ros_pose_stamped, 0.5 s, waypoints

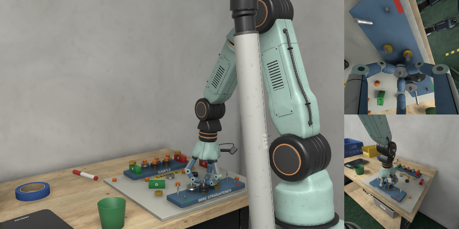R 307 38 47, 6 6 -100, -53 85 2, 26, tips 0 -23 132, 18 9 132, -18 9 132. Base. Camera -599 803 509, 80 -57 -19, -58 -81 -2
pose: {position: {x: 0.3067, y: 0.0381, z: 0.0468}, orientation: {x: -0.276, y: 0.960, z: 0.019, w: 0.035}}
gripper: {position: 0.0262}
thumb: {thumb_x: 0.0000, thumb_y: -0.0233, thumb_z: 0.1323}
index: {index_x: 0.0176, index_y: 0.0088, index_z: 0.1321}
middle: {middle_x: -0.0181, middle_y: 0.0093, middle_z: 0.1320}
base: {forward: 0.0000, left: 0.0000, turn_left: 0.000}

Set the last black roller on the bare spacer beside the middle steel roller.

pose: {position: {x: 0.3069, y: 0.0381, z: 0.0463}, orientation: {x: -0.276, y: 0.960, z: 0.019, w: 0.035}}
gripper: {position: 0.0380}
thumb: {thumb_x: 0.0000, thumb_y: -0.0270, thumb_z: 0.1326}
index: {index_x: 0.0237, index_y: 0.0130, index_z: 0.1322}
middle: {middle_x: -0.0236, middle_y: 0.0126, middle_z: 0.1320}
base: {forward: -0.0001, left: -0.0002, turn_left: 0.000}
